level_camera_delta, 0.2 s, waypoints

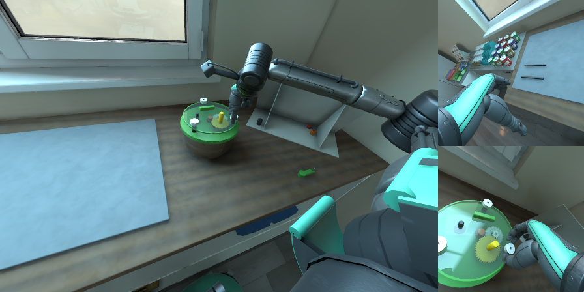R 82 294 453, 1 100 2, 7 -2 100, 31, tips 15 24 125, 24 69 125, 7 70 126, -10 40 65, -22 40 58. L -524 237 -79, 0 100 0, 90 0 -43, 96, tips 15 12 123, 21 -106 124, 4 -106 125, -13 -107 122, -28 -104 102. Base. Head -35 35. Camera 449, 8 70 71, 99 -12 0

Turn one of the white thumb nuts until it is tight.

R500499499500443501501t500500500i500500500m500500500r500500501l501500501 L500500500500500500500 B500500500
